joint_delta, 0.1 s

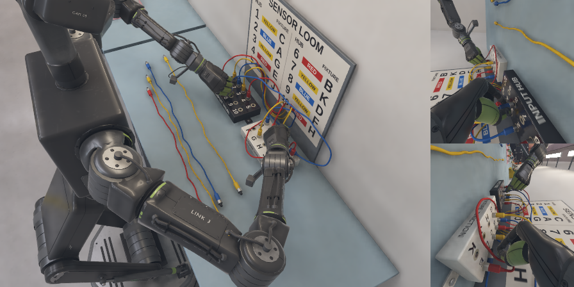R joints 71 55 -94 105 60 -9 -40, 546 -128 69, 74 12 -66, -2 99 16, 0, tips 12 42 124, 17 50 125, 7 45 63, -10 43 56, -22 42 51. L joints 79 62 -105 119 31 -20 -14, 493 161 68, 75 2 -67, -1 100 2, 1, tips 19 -35 124, 16 -58 126, 7 -45 63, -10 -43 56, -22 -42 51. Torso joints 438. Base. Camera 76 -614 896, 26 55 -79, 91 -42 0

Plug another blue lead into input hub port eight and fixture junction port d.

R502499498498502501499500t505512496i503488495m500500500r500500500l500500500 L468500514486476511512499t504470486i506530485m500501501r500500500l500500500 B500500500
